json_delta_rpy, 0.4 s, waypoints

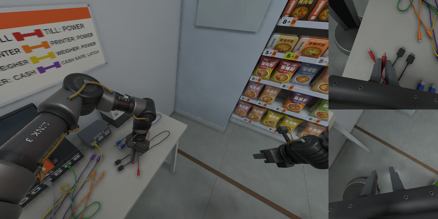R 413 -428 149, 41 7 -91, 17 -99 0, 30. L 436 151 69, -44 24 -87, 50 87 -1, 11. Base. Head 0 42. Camera 134 -1 680, 74 0 -67, 0 -100 0

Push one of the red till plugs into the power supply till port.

{"right": {"position": {"x": 0.0, "y": 0.4, "z": -0.3}}, "left": {"position": {"x": 33.3, "y": 58.4, "z": 1.7}, "rotation": {"roll": 0.2, "pitch": -0.4, "yaw": -26.2}, "grip": 0.00}}
